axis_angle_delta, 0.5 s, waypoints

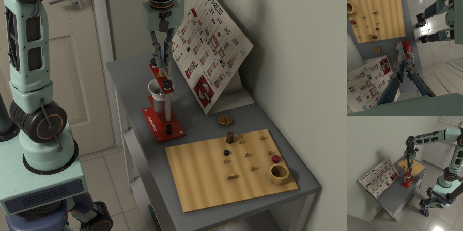R 404 127 294, -1 0 -100, -100 1 1, 12. Base. Camera 82 -848 1089, 24 66 -71, 94 -35 -1

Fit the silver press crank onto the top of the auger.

position: 0.0 0.0 -1.1; rotation: 0.26 -0.97 0.04 0.1; gripper: 0.0
base: 0.0 0.0 0.0
